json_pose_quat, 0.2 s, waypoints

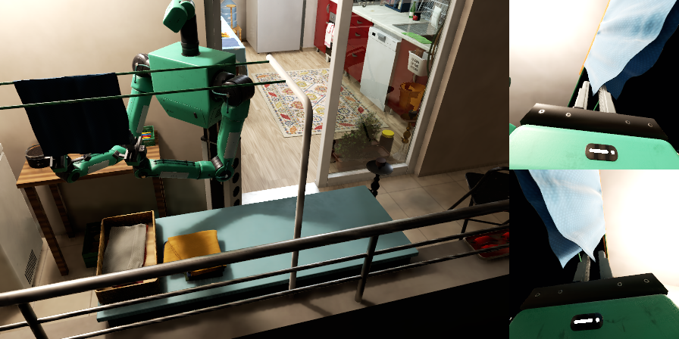R 666 -155 1300, 28 30 91, -64 -66 41, 18. L 477 26 1292, 30 17 94, 81 48 -35, 20. Base. Camera 1275 1076 2013, -69 -43 -58, -53 85 1
{"right": {"position": [0.666, -0.155, 1.300], "rotation": [0.366, 0.075, 0.193, 0.907], "gripper": 0.018}, "left": {"position": [0.477, 0.026, 1.292], "rotation": [0.855, -0.150, 0.092, -0.488], "gripper": 0.020}, "base": [0.000, 0.000, 0.000]}

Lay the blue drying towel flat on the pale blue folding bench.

{"right": {"position": [0.667, -0.153, 1.302], "rotation": [0.366, 0.072, 0.189, 0.908], "gripper": 0.016}, "left": {"position": [0.480, 0.026, 1.296], "rotation": [0.859, -0.145, 0.089, -0.484], "gripper": 0.015}}
